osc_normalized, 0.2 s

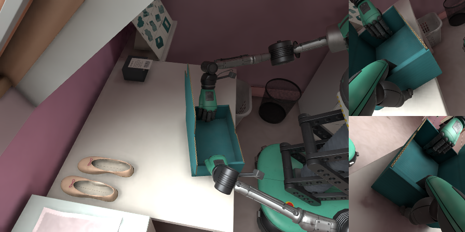R 575 -38 721, 7 -4 -100, -23 97 -6, 6, tips 16 43 123, 21 63 125, 4 64 124, -12 63 121, -28 64 109. L 509 238 721, -5 0 -100, -24 97 1, 5, tips 16 -46 123, 21 -66 124, 4 -67 124, -12 -66 121, -28 -68 109. Base. Camera 595 624 1539, 13 -61 -78, -98 -18 -2

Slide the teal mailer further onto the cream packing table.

[0.095, 0.088, -0.001, 0.049, -0.014, 0.063, 1.00, 0.000, 0.000, 0.000, 0.000, 0.000, 0.000, 0.000, 0.000, 0.000, 0.000, 0.000, 0.000, 0.000, 0.000, 0.000, 0.025, 0.076, 0.000, 0.014, -0.025, 0.063, 1.00, 0.000, 0.000, 0.000, 0.000, 0.000, 0.000, 0.000, 0.000, 0.000, 0.000, 0.000, 0.000, 0.000, 0.000, 0.000, 0.000, 0.000, 0.000]
